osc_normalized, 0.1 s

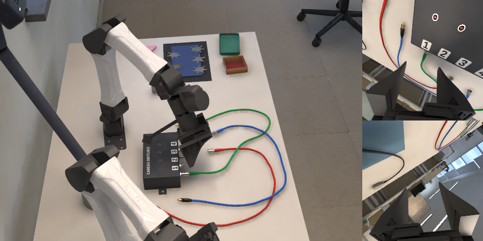R 292 -360 123, 79 47 -39, -27 85 46, 75. L 278 41 74, 32 -36 -88, 6 93 -36, 74. Camera 128 -1254 1316, 8 76 -64, 99 -14 -5

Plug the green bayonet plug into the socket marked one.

[0.000, 0.000, 0.000, 0.000, 0.000, 0.000, -1.00, -0.009, 0.014, 0.099, 0.095, -0.043, 0.024, -0.99]
